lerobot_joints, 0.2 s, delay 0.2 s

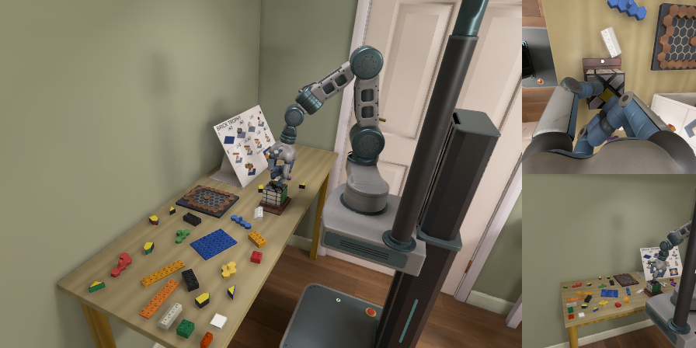R joints 74 -89 3 136 -6 30 63, 399 -50 119, 15 13 -98, 71 -70 2, 34, tips 0 -26 158, -23 0 97, 0 26 158, 14 0 131. Torso joints 577. Base. Camera 29 944 701, 35 -81 -47, -91 -42 4
{"j1.pos": 74.5, "j2.pos": -89.4, "j3.pos": 3.5, "j4.pos": 135.8, "j5.pos": -5.7, "j6.pos": 30.2, "j7.pos": 62.9, "grip.pos": 21, "thumb_x.pos": 0.0, "thumb_y.pos": -26.5, "thumb_z.pos": 157.8, "index_x.pos": -22.7, "index_y.pos": 0.0, "index_z.pos": 97.4, "middle_x.pos": 0.0, "middle_y.pos": 26.2, "middle_z.pos": 157.8, "ring_x.pos": 13.8, "ring_y.pos": 0.0, "ring_z.pos": 131.4, "t1.pos": 577.2, "forward.pos": 0.0, "left.pos": 0.0, "turn_left.pos": 0.0}

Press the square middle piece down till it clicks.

{"j1.pos": 74.8, "j2.pos": -85.6, "j3.pos": 4.6, "j4.pos": 132.7, "j5.pos": -6.7, "j6.pos": 32.5, "j7.pos": 59.6, "grip.pos": 21, "thumb_x.pos": 0.0, "thumb_y.pos": -27.1, "thumb_z.pos": 157.6, "index_x.pos": -23.4, "index_y.pos": 0.0, "index_z.pos": 98.4, "middle_x.pos": 0.0, "middle_y.pos": 26.1, "middle_z.pos": 157.8, "ring_x.pos": 16.6, "ring_y.pos": 0.0, "ring_z.pos": 128.8, "t1.pos": 577.1, "forward.pos": 0.1, "left.pos": 0.0, "turn_left.pos": 0.0}
